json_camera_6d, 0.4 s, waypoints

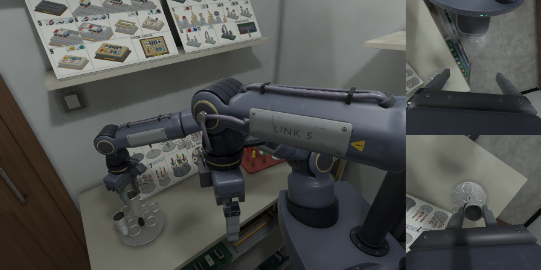R -236 203 713, 10 85 52, -39 51 -77, 42. L 46 146 433, 9 85 51, 11 50 -86, 110. Base. Camera 727, -9 -85 -51
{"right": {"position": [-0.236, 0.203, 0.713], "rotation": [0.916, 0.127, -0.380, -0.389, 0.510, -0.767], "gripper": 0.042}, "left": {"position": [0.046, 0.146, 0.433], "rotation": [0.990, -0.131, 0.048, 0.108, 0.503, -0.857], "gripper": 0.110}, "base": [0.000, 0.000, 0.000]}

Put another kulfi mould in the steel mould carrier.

{"right": {"position": [-0.257, 0.217, 0.691], "rotation": [0.917, 0.130, -0.376, -0.388, 0.505, -0.771], "gripper": 0.032}, "left": {"position": [0.046, 0.146, 0.433], "rotation": [0.990, -0.131, 0.048, 0.108, 0.504, -0.857], "gripper": 0.110}, "base": [0.000, 0.000, 0.000]}
